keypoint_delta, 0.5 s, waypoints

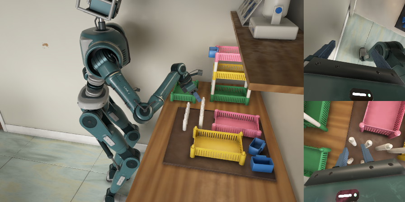R 238 631 1137, 54 84 8, 16 -1 -99, 40. L -153 994 1635, 36 93 -9, -11 -6 -99, 110. Base. Camera 1554, -1 50 87, 100 2 0

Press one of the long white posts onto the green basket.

R517522504502497503501499503 L500500500 B500500500
